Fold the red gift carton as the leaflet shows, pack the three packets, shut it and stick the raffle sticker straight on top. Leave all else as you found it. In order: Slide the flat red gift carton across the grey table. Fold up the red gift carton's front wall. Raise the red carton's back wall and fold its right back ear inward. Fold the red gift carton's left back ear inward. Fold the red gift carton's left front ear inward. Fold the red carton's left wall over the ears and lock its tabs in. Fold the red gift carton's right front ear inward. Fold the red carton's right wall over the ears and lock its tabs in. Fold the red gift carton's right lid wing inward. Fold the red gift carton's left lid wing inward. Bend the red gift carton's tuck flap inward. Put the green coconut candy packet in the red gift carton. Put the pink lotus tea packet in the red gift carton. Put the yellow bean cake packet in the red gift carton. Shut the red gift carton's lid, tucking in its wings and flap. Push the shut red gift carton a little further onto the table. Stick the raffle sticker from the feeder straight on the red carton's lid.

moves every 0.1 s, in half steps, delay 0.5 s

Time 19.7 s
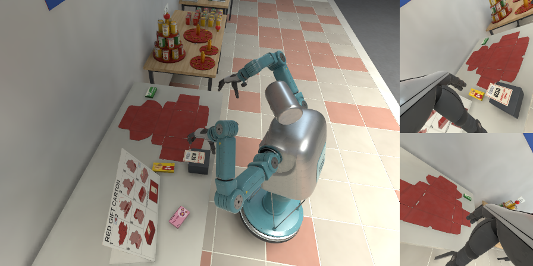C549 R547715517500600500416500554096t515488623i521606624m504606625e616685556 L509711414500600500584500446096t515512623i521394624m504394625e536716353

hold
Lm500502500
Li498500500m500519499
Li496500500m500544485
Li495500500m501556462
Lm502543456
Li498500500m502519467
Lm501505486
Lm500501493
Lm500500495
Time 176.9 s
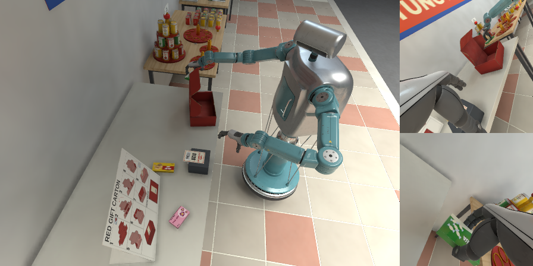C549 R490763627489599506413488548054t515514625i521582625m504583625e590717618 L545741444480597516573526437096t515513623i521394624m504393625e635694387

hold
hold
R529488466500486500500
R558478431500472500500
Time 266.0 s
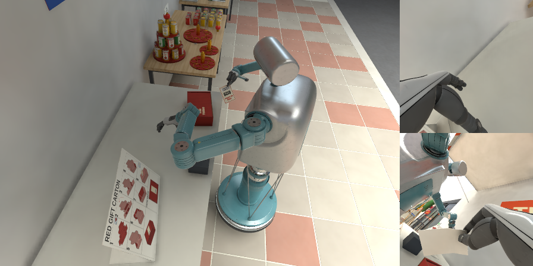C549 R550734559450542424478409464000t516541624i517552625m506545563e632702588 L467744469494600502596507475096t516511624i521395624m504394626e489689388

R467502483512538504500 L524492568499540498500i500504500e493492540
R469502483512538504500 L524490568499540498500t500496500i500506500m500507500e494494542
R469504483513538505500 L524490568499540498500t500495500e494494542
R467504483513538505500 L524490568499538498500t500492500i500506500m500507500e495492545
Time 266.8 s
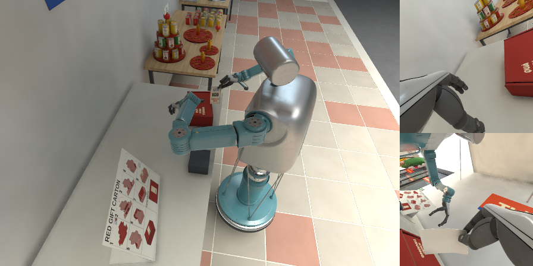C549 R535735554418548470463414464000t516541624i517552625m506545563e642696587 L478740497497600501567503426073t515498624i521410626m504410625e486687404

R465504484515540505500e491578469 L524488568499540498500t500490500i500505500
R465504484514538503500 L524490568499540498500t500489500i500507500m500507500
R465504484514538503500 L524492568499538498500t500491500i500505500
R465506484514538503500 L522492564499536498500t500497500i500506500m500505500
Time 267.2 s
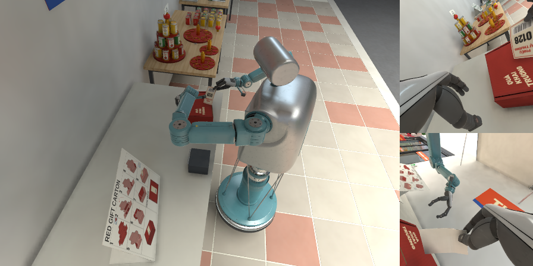C549 R528736552412548493456416468000t516541624i517552625m506545563e643704584 L482738510498600501546502411060t515491624i521416626m504416625e485685415

R463506483514538503500 L516494543500526500500t500497500i500506500m500505500
R463506483514538503500 L509498522500514500500t500498500m500505500
R462504481514540503500 Lt500499500i500502500m500501500
R464504482512538504500 Lt500495499i500504499m500502500
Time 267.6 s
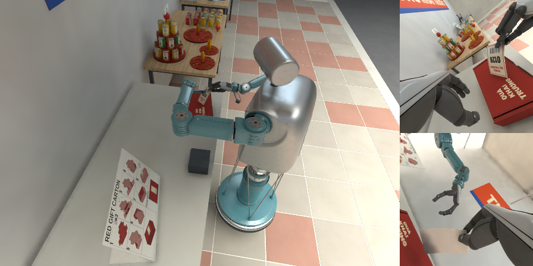C549 R521736549413545521451417473000t516541624i517552625m506545563e639720577 L488736524500600500520500402041t515480624i521424626m504423625e487684428

R473504487510528502500 Lt500499500i500501500m500501500
R482502492507518501500 Lt500496499i500504499m500502499
Lt500501500i500499500m500501500
R497500499
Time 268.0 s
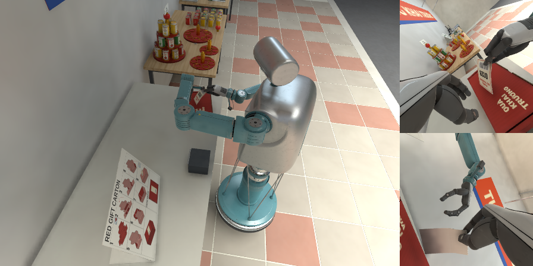C549 R514737547422540549446418480000t516541624i517552625m506545563e628737566 L490735530500600500507500400033t515477625i521430626m504428625e489685434

hold
hold
R491512499507502495500t501505498
R485524500514504492500
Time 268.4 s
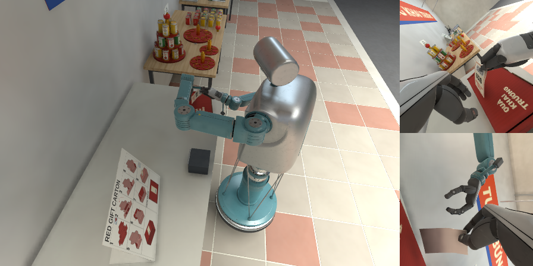C549 R510738545430536562444419484000t516541624i517552625m506545563e621744557 L490735530500600500507500400028t515474624i521433625m504430625e489685434

R496530500
R513528501
R524528501
R527528502
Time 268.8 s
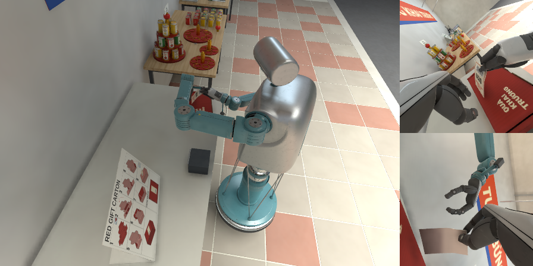C549 R509739545431535563442420482000t516541623i517551625m506545563e620744557 L490735530500600500507500400031t515476624i521431625m504430625e489685434

R527530502 L498500501
R524530501
R520532500
R516534502
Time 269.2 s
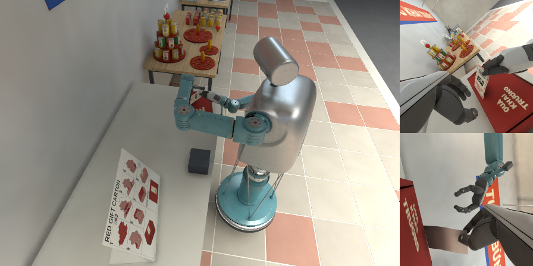C549 R511745546432534565441422480000t516540623i517551625m506545563e622745556 L490735530500600500507500400031t515476624i521431625m504430625e489685434

R513536501
R513534499
R508524499
R504514500
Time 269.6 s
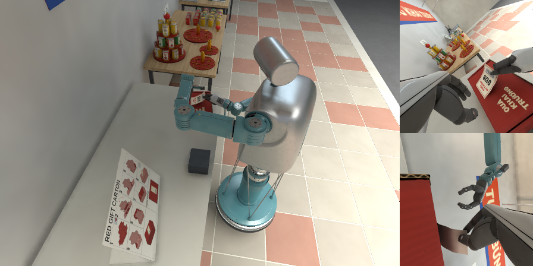C549 R516751546432534565441422480000t516540623i517551625m506545563e626744556 L490735530500600500507500400031t515476624i521431625m504430625e489685434

hold
hold
hold
L516522528
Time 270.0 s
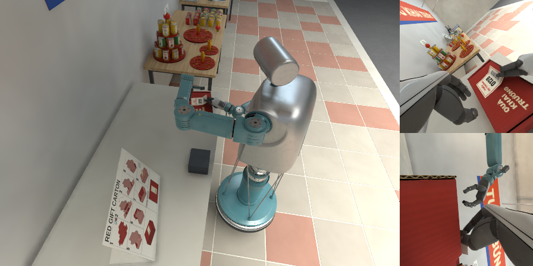C549 R518757546432534565441422480000t516540623i517551625m506545563e628744555 L490735530500600500507500400031t515476624i521431625m504430625e489685434

L529544555
L538558571e533522573
L535556570e538524571
R500500500 L532554562e540528566
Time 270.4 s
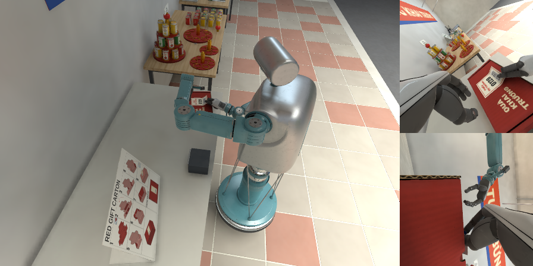C549 R518758546432534565441422480000t516540623i517551625m506545563e628744555 L490735530500600500507500400031t515476624i521431625m504430625e489685434

L529556553
L518554534
L509550516
L502540504
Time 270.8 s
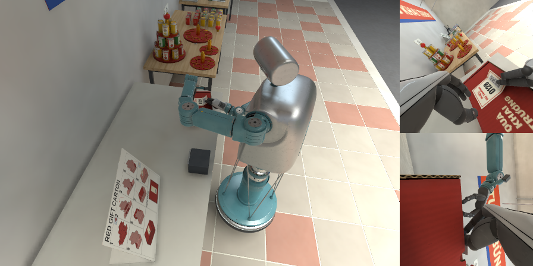C549 R518758546432534565441422480000t516540623i517551625m506545563e628744555 L497747545501600500507500400031t515476624i521431625m504430625e495690447

L500528500
L500520500
Rt500504499i501494498 L499524498
Rt500501500i500498500 Li500499501
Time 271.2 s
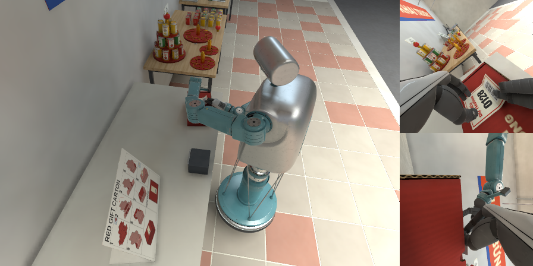C549 R518758546432534565441422480000t516540623i517551625m506545563e628744555 L501757550500600500507500400031t515476624i521431625m504430625e502696455

Rt500499500i500501500 Li500498501
R498500501t500499500i500501500 Lt500498500i501500500
Rt500498500i500502500 Lt500493499i500503499m500501500
Rt500498500i499503500 Lt500494499
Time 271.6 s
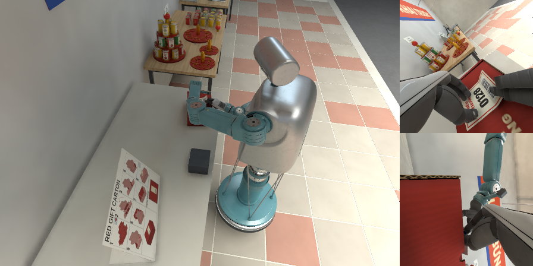C549 R518758546432534565441422480000t516540623i517551625m506545563e628744555 L501759551500600501507501400031t515477624i521432625m504431625e503698456

R499500503i500502500 Li500502500
hold
Rt500498500i500502500 L499522498
Rt500494500i499507500m500499504
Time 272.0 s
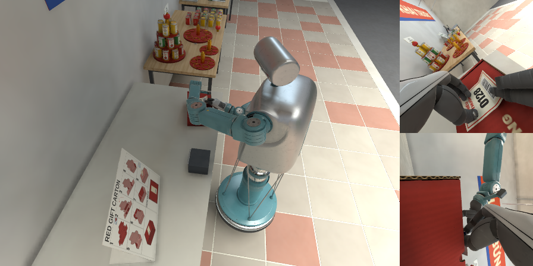C549 R518758546432534565441422480000t515538624i517553625m506545563e628744555 L501759551500600501507501400031t515477624i521432625m504431625e503698456

R499498503t500492500 Lt501495500i500499500
Rt499492500m500499508 Lt501496500
Rt498493500 Li500498500
R503502501
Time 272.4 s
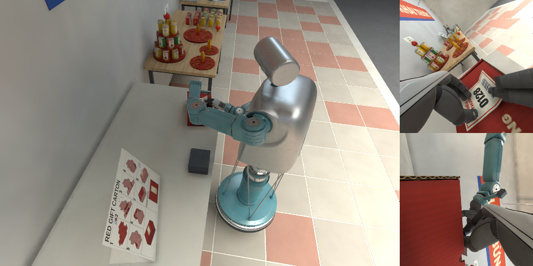C549 R518757546432534565441422480000t516537624i517554625m506545563e628744555 L501759551500600500507500400029t515477624i521435624m504431624e503698456

Rt497495501m500500502 Lt500497500
Rt497495501m500500502
R503504501m500500502 Lt500496500
Rm500500502
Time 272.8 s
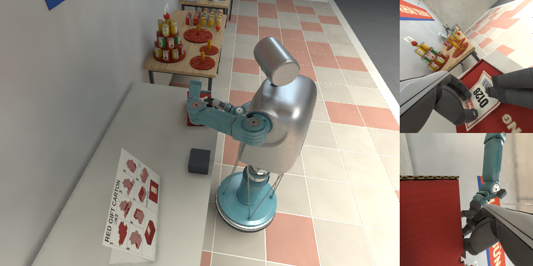C549 R518757546432534565441422480006t517531623i516561625m507543570e628744555 L501759551500600500507500400029t515476624i521434624m504431624e503698456

L498522496500500500500
Rt500498501
R503504501
R510502498
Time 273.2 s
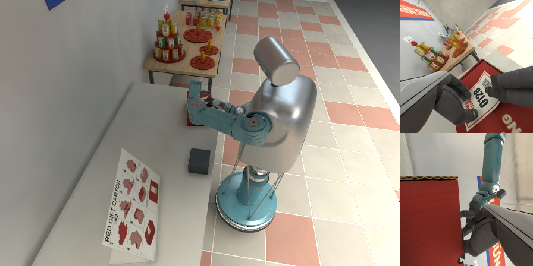C549 R519757546432534565441422480009t514528624i516561625m507543573e629744555 L501759551500600500507500400029t515477624i521433624m504431624e503698456

R517500493t501499501 Lt500497500
R526496489t501499500e518494506
R538488502t501494500i499505500e527484517 Lm500500501
R550478527t501496500e542466534 Lt500498500i500499501
R560470551t501497500i500506500e553446549
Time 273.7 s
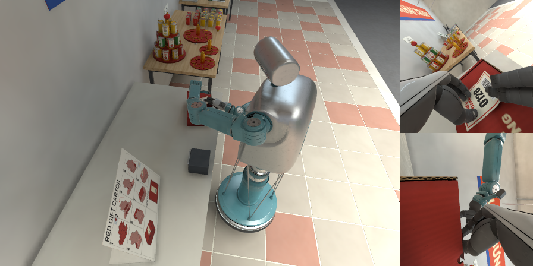C549 R519757546432534565441422480009t514528625i516561625m507543574e629744555 L501759551500600500507500400029t515476624i521433624m504431624e503698456

R568464569t500494499i500509500
R567460578t500497499i500505500 Lm500499500
R565462577t500493500i500508500 Li500498500
R550470557t500491500i500509500 Lt500498500
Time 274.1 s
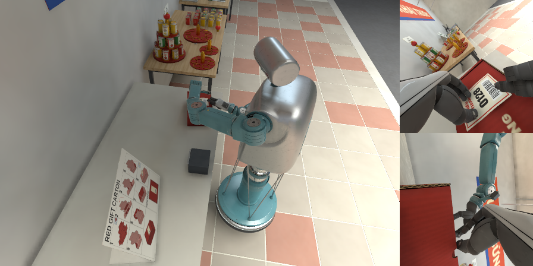C549 R527754546432534565441422480014t515524625i515564625m507543574e635740559 L501759551500600500507500400029t515476624i521433625m504432625e503698456

R523486529t500493500 Lt500499500
R504498509i500505500
Lt500498500
Lt501497500i500499501
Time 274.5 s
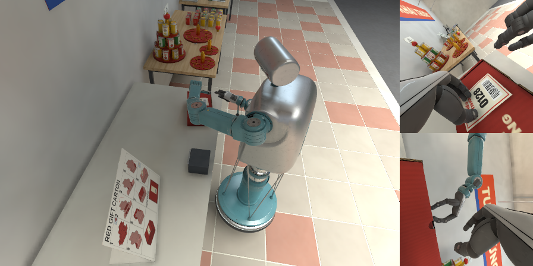C549 R540747559432535564441422480021t515521624i515571625m507543574e647722572 L501759551500600500507500400029t515477624i521433625m504432625e503698456

Lt501496500i500500501
hold
R497502503 Li500499500
R498504505 Lt500497500
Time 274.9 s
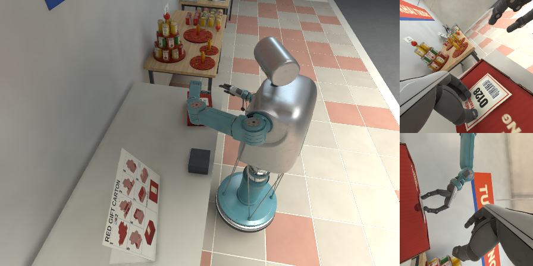C549 R545744564432534565441422480033t515514624i515580625m507543574e649717575 L501759551500600500507500400029t515476624i521433625m504431624e503698456

Lt500498500i500498500
hold
Lt500499500
hold
Rt500498500i500502500 L499520498
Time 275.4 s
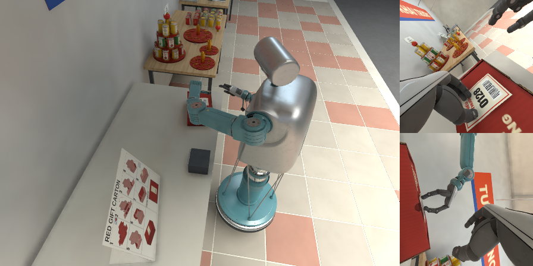C549 R545744565432534565441422480033t515513624i515580625m507543574e649717574 L501759551500600500507500400029t515476624i521433625m504431625e503698456

Ri500503500 L501508497
Ri500502500 L510494498t501498500
R498500501t500496500i500504500 L534492499e498504494
Rt500497500i500502500 L555494501t500501501i500498501m500499501e501510497
Rt501495500i500504500 L544504501t500501500
Ri500503500 L518510501
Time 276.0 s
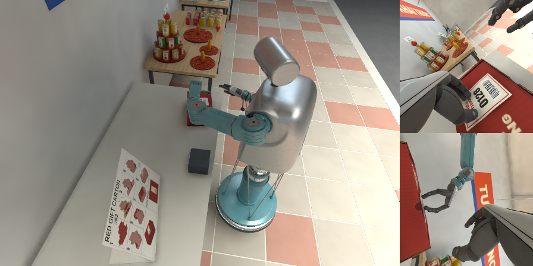C549 R545745565432534565441422480035t515512624i515581625m507543574e649717575 L501759551500600500507500400029t515476624i521433625m504431625e503698456

hold
Rt500499500
R500500500i500501500 L500500500
R500500500t500498500i500503500 L500506500
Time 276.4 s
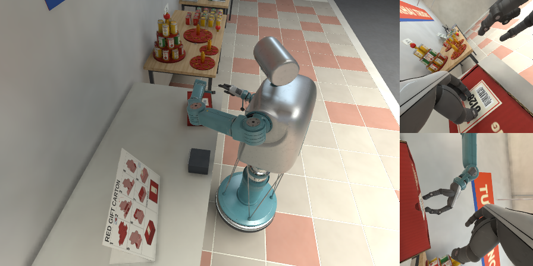C549 R545745565432534565441422480041t515508624i515585625m507543574e649718575 L509759551500600500507500400031t515476624i521430626m504430626e503699456

R502500499t500499500i500501500 L500514500
Rt500496500i500504500 L499516498
L499516498m500499500
hold
hold
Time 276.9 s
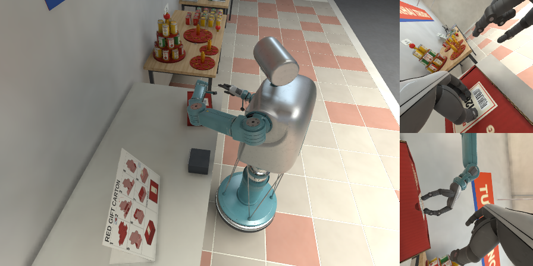C549 R545744565432534565441422480044t515506624i515588625m507543574e649717575 L509759551500600500507500400031t515476624i521430626m504430625e503700456

Rt500497500i500503500 L504506498t500500501i501499500
Rt500499500i500501500 L510492498
R500500500t500495500i500504500 L525490498m500499501
Rt500498500i500501500 L539496501
Rt500494500i500505500 L536510502
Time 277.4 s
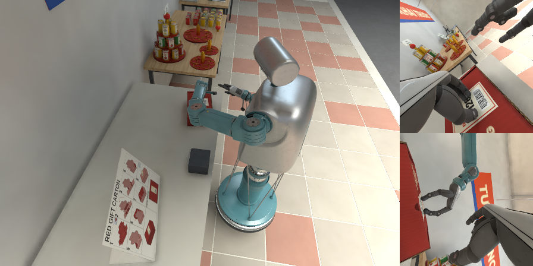C549 R545744565432534565441422480050t515502624i515592626m507543574e649717575 L509759551500600501507501400031t515476624i521431626m504431625e503700456

Rt500499500i500501500 L518522501m500501500
Rt500495500i500505500 L504520500
L501516497
Lt501500500
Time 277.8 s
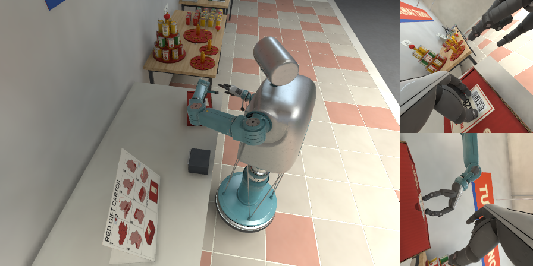C549 R545744565432534565441422480056t515498624i515595626m507543574e649717575 L515759551500600500507500400032t515476625i522430626m504429626e503700456

Ri500501500
Lt501499499
Lt502499499m500499500
hold
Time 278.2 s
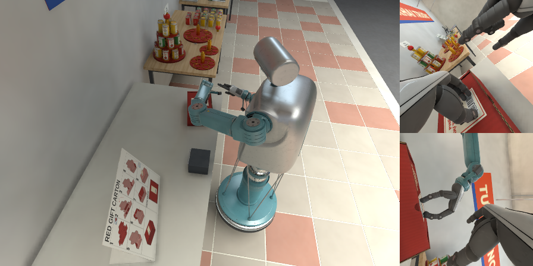C549 R545744564432534565441422480064t515493624i515601625m507543574e649717575 L517760551500600500507500400032t514477625i522430626m504430625e504701457

Li499500500
hold
Lm501499500
hold
R500500500 Lt503498501
R500498500 Lm500499501
hold
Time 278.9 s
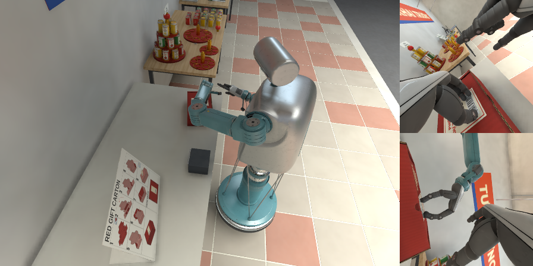C549 R545744564432534565441422480064t515493624i515601625m507543574e649717575 L517760552500600501507501400032t514477624i521430625m504430625e504701457

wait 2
L498492494t503500500i500499500
L495468487t503502500i500497500m499497500
L483442464t500509500i500492500m499492500
L474432437t498503500i500498500m500498500
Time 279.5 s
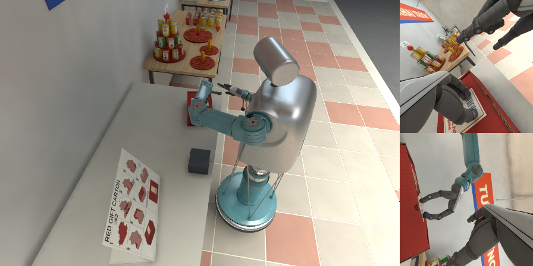C549 R545744564432534565441422480064t515493624i515601625m507543574e649717575 L517760551500600500507500400031t515476624i521430625m505430625e504701457

L467432421t498506500i500495500m500495500
L466436419t499502500i500499500m500499500
L472446432t499508500i500493500m500493500
L481462449t500512500i500489500m500489500
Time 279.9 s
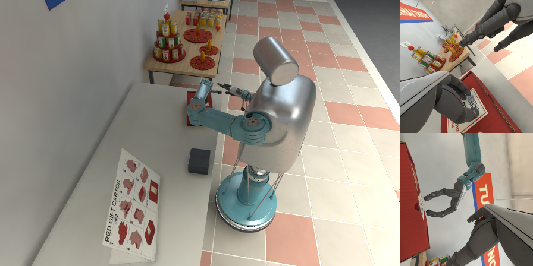C549 R545744565432534565441422480064t515493624i515601625m507543574e649717575 L514752546500600500507500400040t517480625i521425626m504425625e500698453

L489480474t500513500i500487500m500487500
L496494491
hold
Lt500502500
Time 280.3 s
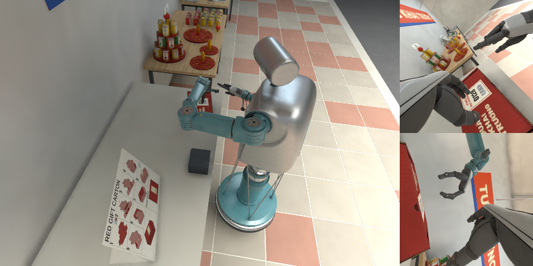C549 R545744564432534565441422480064t515493624i515601625m507543574e649717575 L509741532500600501507501400047t515484625i521422626m504422626e491692438

hold
hold
hold
hold
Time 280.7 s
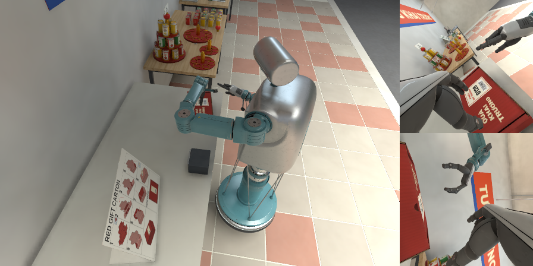C549 R545744565432534565441422480064t515493624i515601625m507543574e649717575 L508738529500600500507500400072t515496625i521410626m504410626e489690434

hold
hold
hold
hold
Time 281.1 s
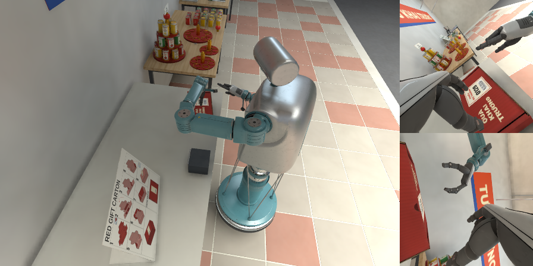C549 R545744564432534565441422480064t515493624i515601625m507543574e649717575 L507738529500600500507500400073t515497625i521410626m504409626e489690434

hold
hold
hold
hold
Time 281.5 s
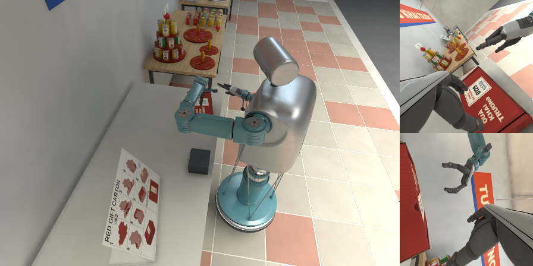C549 R545744564432534565441422480064t515493624i515601625m507543574e649717575 L507738529500600500507500400073t515497625i521410626m504409626e489690434

done
